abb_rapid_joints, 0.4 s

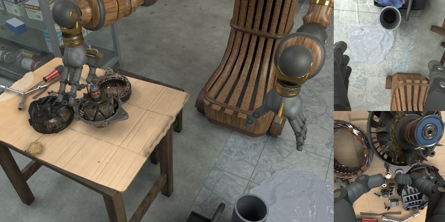R joints 44 13 60 17 -102 -10, 684 -340 605, 6 11 -99, 100 8 6, 15, tips 0 -17 129, 23 102 129, 0 16 131, -23 100 132. L joints 26 0 88 0 -114 90, 579 237 577, 0 0 -100, 0 -100 0, 126, tips 0 76 145, 23 -74 147, 0 -74 147, -23 -74 147. Torso joints 497. Camera 1271 288 1242, -64 -37 -68, -48 88 -2
T_ROB_R: MoveAbsJ [44.2,13.4,59.6,16.6,-101.8,-9.9], vmax, fine, tool0;
T_ROB_R: g_MoveTo 15.2;
T_ROB_R: Set_thumb [0.0,-17.4,129.3];
T_ROB_R: Set_index [23.0,102.2,129.4];
T_ROB_R: Set_middle [0.0,15.5,130.7];
T_ROB_R: Set_ring [-23.0,99.9,131.6];
T_ROB_L: MoveAbsJ [25.8,0.0,88.2,0.0,-114.0,90.0], vmax, fine, tool0;
T_ROB_L: g_MoveTo 126.1;
T_ROB_L: Set_thumb [0.0,75.8,144.9];
T_ROB_L: Set_index [23.0,-74.1,146.5];
T_ROB_L: Set_middle [0.0,-74.1,146.5];
T_ROB_L: Set_ring [-23.0,-74.1,146.5];
Set_torso [496.9];

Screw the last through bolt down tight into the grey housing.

T_ROB_R: MoveAbsJ [44.1,13.3,59.6,16.5,-101.8,-11.8], vmax, fine, tool0;
T_ROB_R: g_MoveTo 9.5;
T_ROB_R: Set_thumb [0.0,-13.4,129.3];
T_ROB_R: Set_index [23.0,102.5,129.1];
T_ROB_R: Set_middle [0.0,11.5,130.7];
T_ROB_R: Set_ring [-23.0,103.4,128.2];
